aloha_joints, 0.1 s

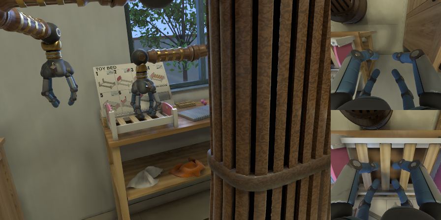R joints 4 65 -91 94 65 -91 46, 524 189 834, -1 0 -100, 72 69 -1, 60, tips 0 -40 179, 40 0 179, 0 40 179, -40 0 179. L joints 93 89 -99 117 85 -83 -23, 490 563 963, 0 0 -100, -69 73 0, 61, tips 0 40 178, 40 0 179, 0 -41 179, -40 0 178. Torso joints 344. Base. Camera -561 496 1144, 90 -34 -26, -38 -92 -8
[1.629, 1.547, -1.724, 2.042, 1.476, -1.441, -0.394, 0.31, 0.000, 0.040, 0.178, 0.040, 0.000, 0.179, 0.000, -0.041, 0.179, -0.040, 0.000, 0.178, 0.066, 1.128, -1.582, 1.638, 1.137, -1.589, 0.803, 0.31, 0.000, -0.040, 0.179, 0.040, 0.000, 0.179, 0.000, 0.040, 0.179, -0.040, 0.000, 0.179, 0.344, 0.000, 0.000, 0.000]

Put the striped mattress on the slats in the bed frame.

[1.629, 1.547, -1.724, 2.042, 1.476, -1.441, -0.394, 0.31, 0.000, 0.040, 0.179, 0.041, 0.001, 0.179, 0.000, -0.040, 0.179, -0.040, 0.000, 0.178, 0.067, 1.145, -1.557, 1.659, 1.158, -1.621, 0.812, 0.31, 0.000, -0.040, 0.179, 0.039, 0.000, 0.179, 0.000, 0.041, 0.179, -0.041, 0.000, 0.179, 0.344, 0.000, 0.000, 0.000]
